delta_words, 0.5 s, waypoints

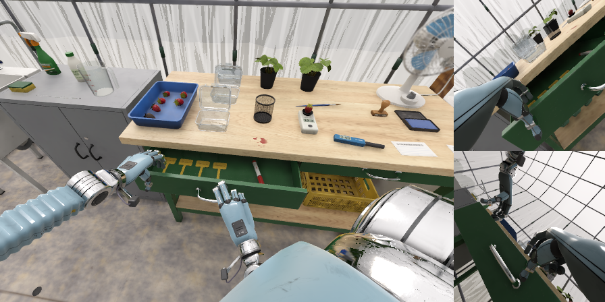R -1 569 337, -3 62 78, -39 -73 56, 48, tips 16 57 127, 26 121 127, 7 122 127, -9 63 72, -21 60 63. L -257 548 413, 3 100 8, -26 9 -96, 80, tips 16 -41 127, 25 -137 127, 6 -137 127, -11 -138 122, -28 -141 106. Camera 671, 0 71 70, 100 0 0

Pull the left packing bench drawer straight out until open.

R right 42 up 63 away 34 tipnear 17 ccw 8 open 1t500499500i500501500m500500500r500500500l501500500 L left 4 down 19 near 26 tipaway 0 close 1t500500500i500500500m500500500r500500500l500499500
